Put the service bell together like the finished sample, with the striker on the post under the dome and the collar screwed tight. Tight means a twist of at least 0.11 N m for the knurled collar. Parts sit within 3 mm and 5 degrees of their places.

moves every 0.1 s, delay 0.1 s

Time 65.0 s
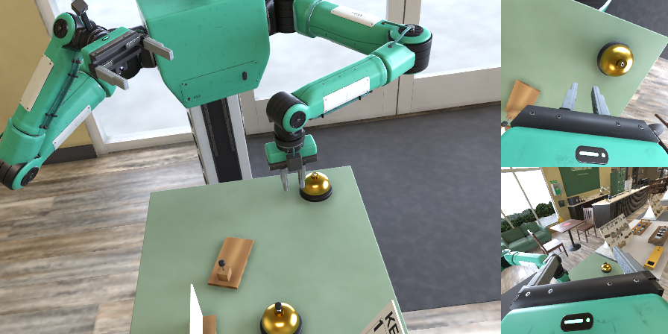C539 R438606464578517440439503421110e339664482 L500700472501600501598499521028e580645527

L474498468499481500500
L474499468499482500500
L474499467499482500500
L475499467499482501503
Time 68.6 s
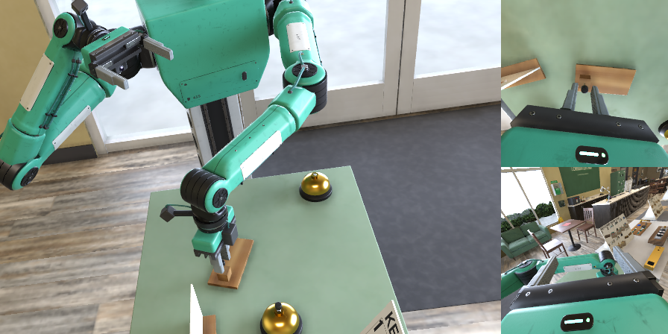C539 R438606464578517440439503421110e339664481 L459707424501600500534499594026e517647502

hold
hold
hold
L501499503
L501490503500500500495
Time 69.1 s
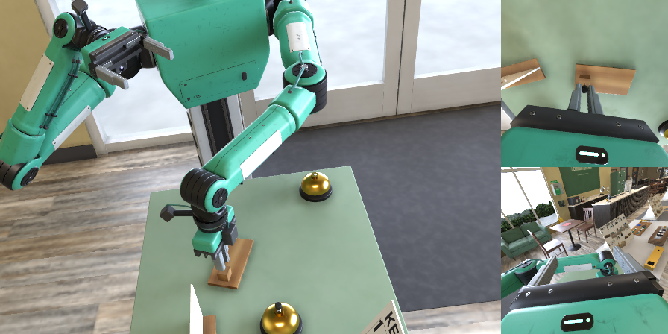C539 R438606464578517440439503421110e339664481 L459707425501600500534499594013e517647502

L501480503
L501473503499498500500
L503471506500495500500
L513478516500490500500
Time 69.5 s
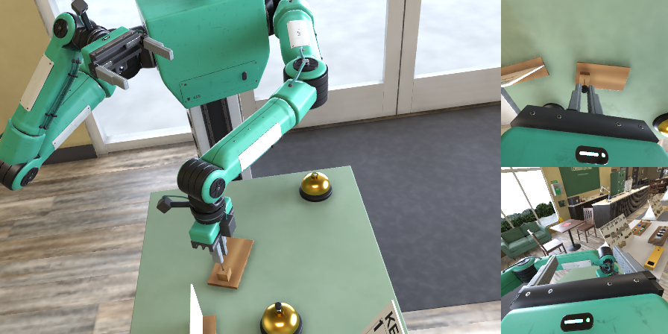C539 R438606464578517440439503421110e339664481 L459699425501600500533500594013e518643501

L523489529500486500500
L530495537500485501500
L533497542501484501500
L534498544501483500500
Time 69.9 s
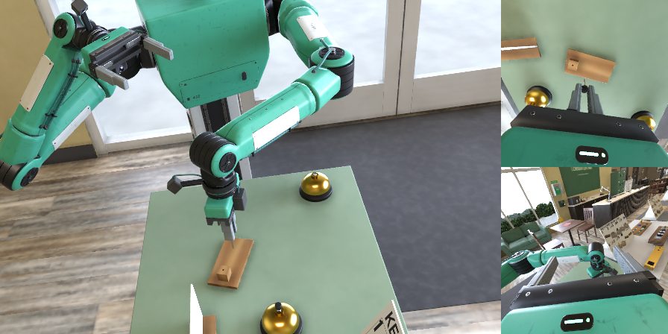C539 R438606464578517440439503421110e339664481 L468693434501600499515501599013e536640504

L533498544501483500500
L533498543501484500500
L534499543501484500500
L535499543501483500500
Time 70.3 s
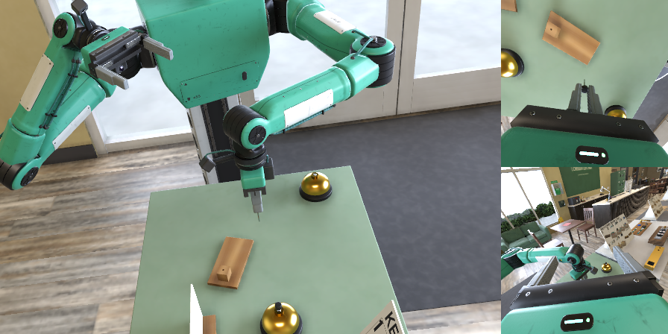C539 R438606464578517440439503421110e339664482 L485691454501600499487501599013e564641515

L534499543501483500500
L534499544501484500500
L534499543501484500500
L534499543501483500500
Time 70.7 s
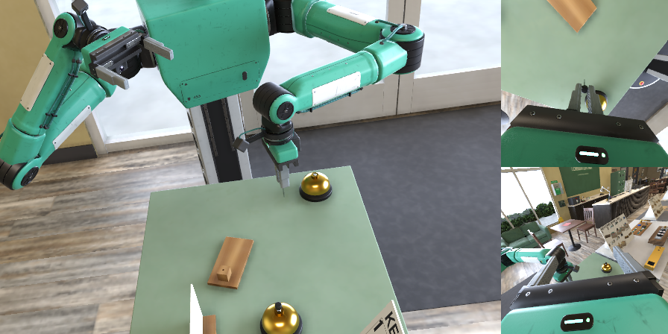C539 R438606464578517440439503421110e339664482 L498690470501600499466501594013e577641524

L533499542501483500500
L528499536501485500500
L523501529501488500500
R502500501 L514507518501492500500
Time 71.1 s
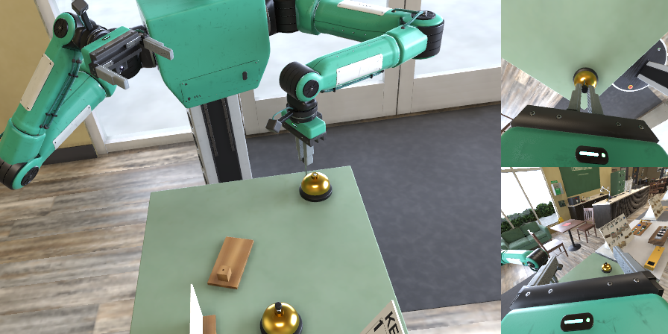C539 R438606464578517440439503421110e339664482 L513689487501600500442501582013e594641542

L507511509500495500500
L503508504500497500500
L502503502
hold
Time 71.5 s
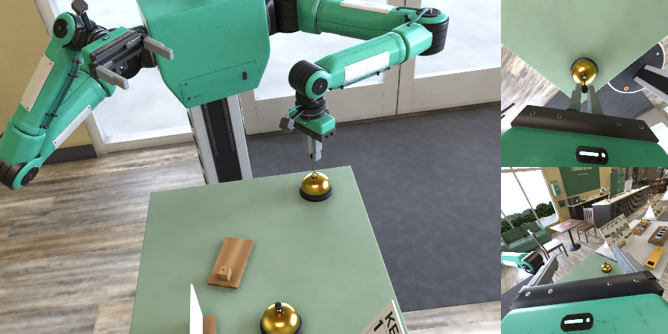C539 R438606464578517440439503421110e339664482 L516692491501600500437501578013e596643545

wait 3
L501501501
L501501500
hold
L501501501
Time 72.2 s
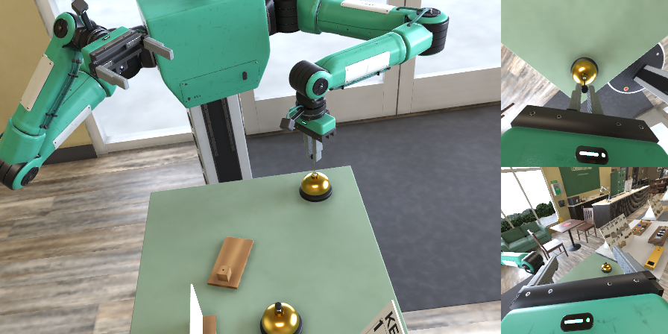C539 R438606464578517440439503421110e339664482 L516692490501600500437501578013e596643544

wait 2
L501502502
L502503502
L502505502
L501506501
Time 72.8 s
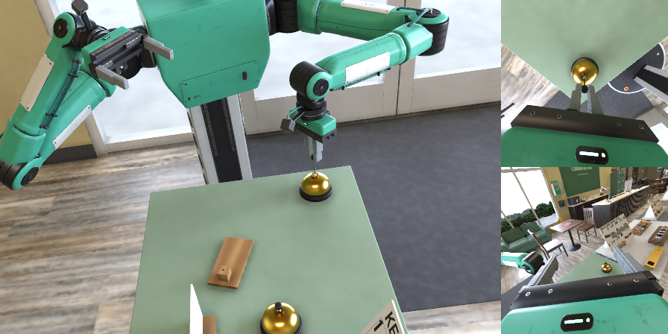C539 R438606464578517440439503421110e339664482 L516693491501600500437501578013e596643545

L500506501
L500506501
L501506502
L501506502
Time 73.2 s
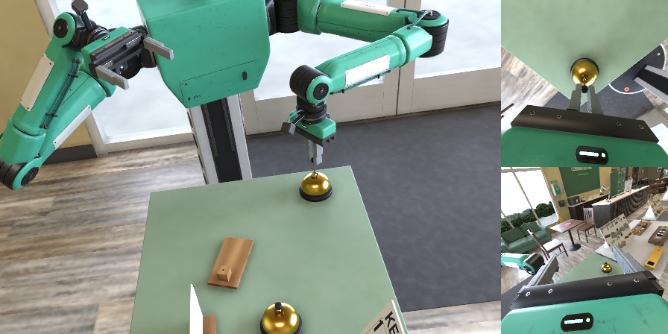C539 R438606464578517440439503421110e339664482 L516695491501600500437501578013e596644545

L501506501
L501506501
L501506501
L501507501
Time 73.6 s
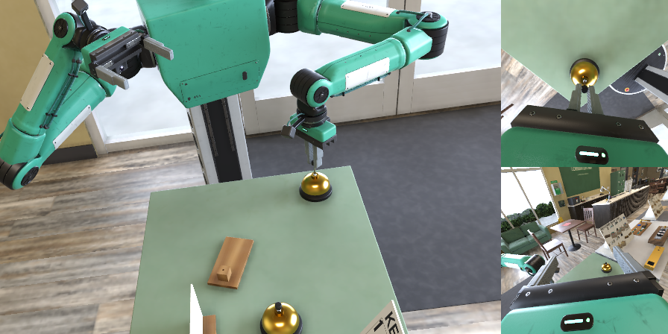C539 R438606464578517440439503421110e339664482 L516697491501600500437501578013e596646545

L501507501
L501506501
L501506501
L501506501
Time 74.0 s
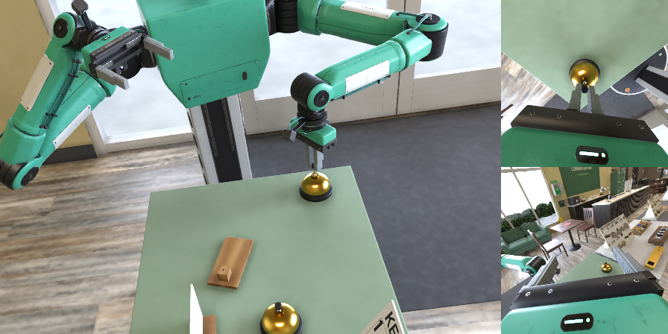C539 R438606464578517440439503421110e339664482 L516700491501600500437501578013e596647545

L501506501
L501506501
L501506501
L501506501
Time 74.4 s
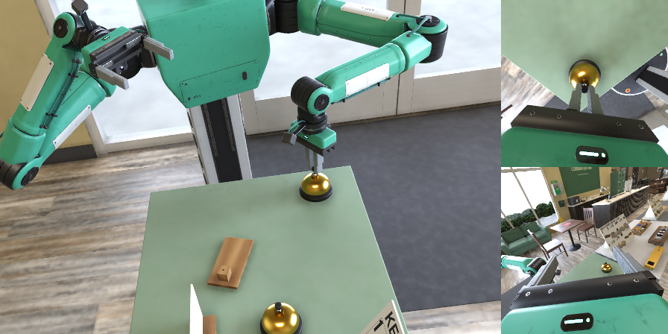C539 R438606464578517440439503421110e339664482 L516703491501600500437501578013e596648545

L501505502
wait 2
L501501501
hold
L501501501500500501517
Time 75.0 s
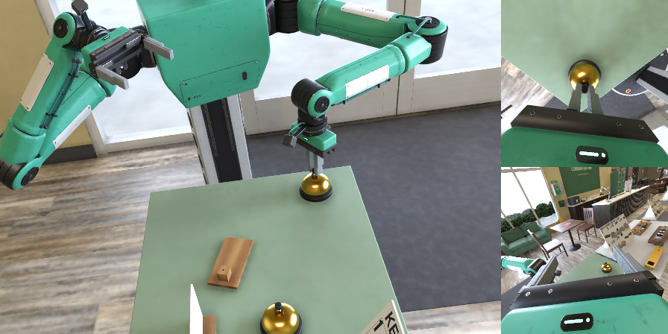C539 R438606464578517440439503421110e339664482 L516704491501600500437501578013e596649545

hold
hold
hold
L500496501
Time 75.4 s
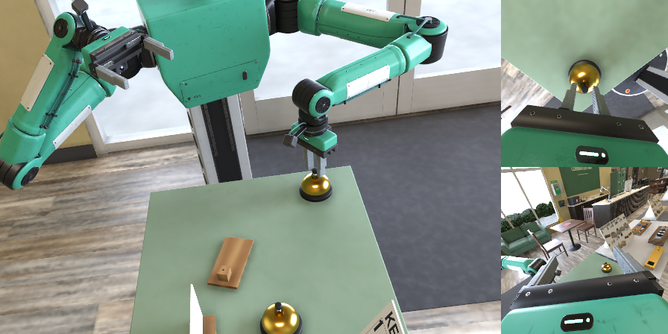C539 R438606464578517440439503421110e339664482 L517704491500600500437500578030e596649546

L500487501
L501478504499499500500
L502471508498498501500
L503472513495496503500
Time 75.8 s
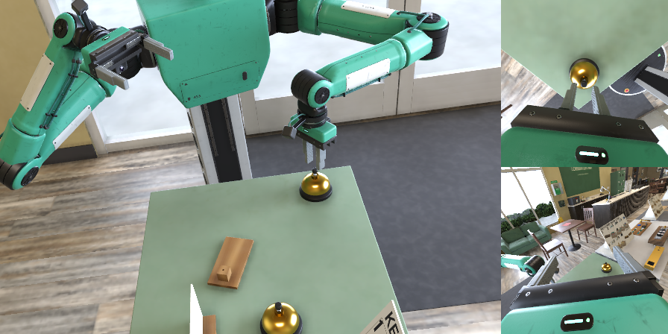C539 R438606464578517440439503421110e339664482 L516695492500600499436501577030e597645547

L504477517492493504500
L504482521490491506500
L503483523489490507500
L503484522489490506500
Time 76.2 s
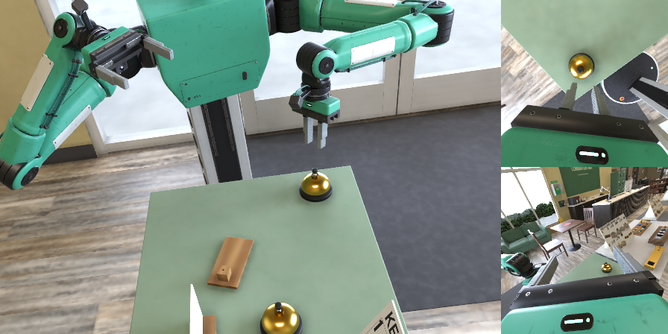C539 R438606464578517440439503421110e339664482 L518685500492598484426505568030e604643559

L504487520491492505500
L503490516494494504500
L502493510496496503500
L502497506497498502500
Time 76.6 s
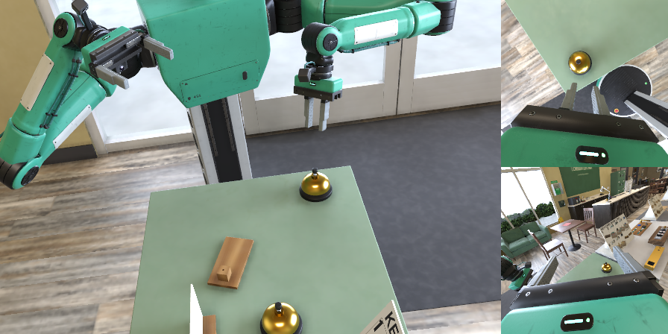C539 R438606464578517440439503421110e339664482 L519680506489596473420507560030e608642568

hold
hold
hold
hold
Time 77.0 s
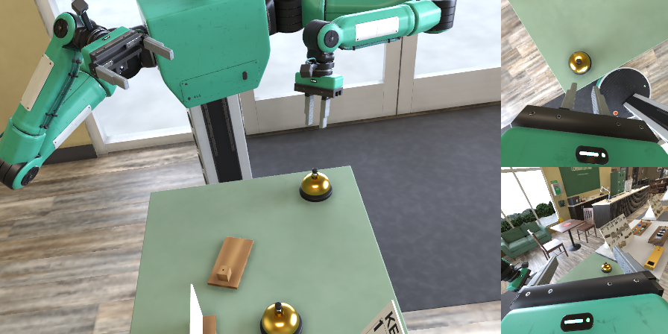C539 R438606464578517440439503421110e339664482 L519680507488595471419507559030e609642571

hold
hold
hold
hold
